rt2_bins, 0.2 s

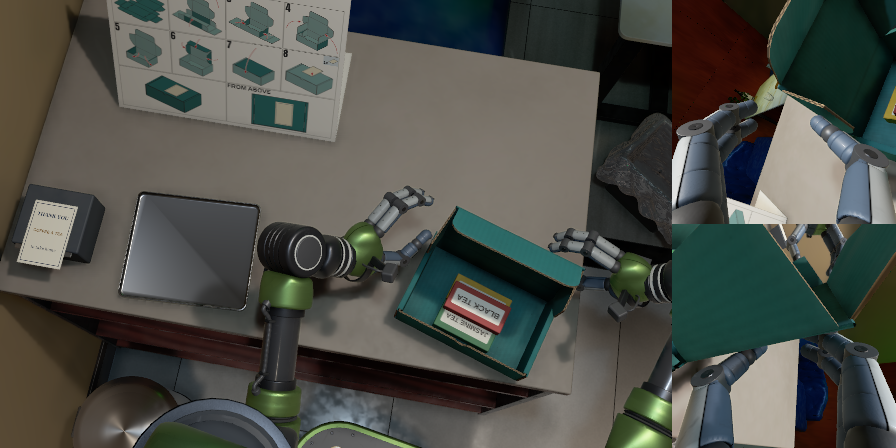R 556 -98 165, 11 96 -26, 33 22 92, 36, tips 0 -27 146, 12 26 147, -12 26 146. L 524 128 213, 77 -61 -20, -46 -31 -83, 58, tips 0 38 145, 12 -37 147, -12 -37 147. Base. Camera 134 137 1365, 28 9 -96, 33 -94 0

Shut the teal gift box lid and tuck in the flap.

0 128 128 128 128 128 128 183 128 128 128 128 128 128 128 128 128 129 128 127 128 128 128 137 128 128 128 128 128 128 128 128 128 128 128 128
